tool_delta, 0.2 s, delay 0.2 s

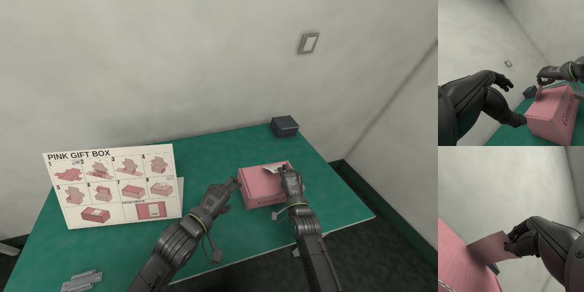R 234 524 384, 8 47 88, -17 -86 47, 0, tips 13 38 104, 20 46 105, 4 45 105, -9 36 47, -18 36 43. L 40 463 251, 49 70 53, -34 71 -62, 62, tips 13 -2 105, 20 -76 105, 5 -77 105, -8 -34 55, -18 -33 50. Base. Camera 682, 0 71 70, 100 0 0

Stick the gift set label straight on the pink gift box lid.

R503463501500500500500t502516493i498491497m500492496r500499500l500500500 L500500500500500500501i500500500m500499500r500500499l500500500 B500500500
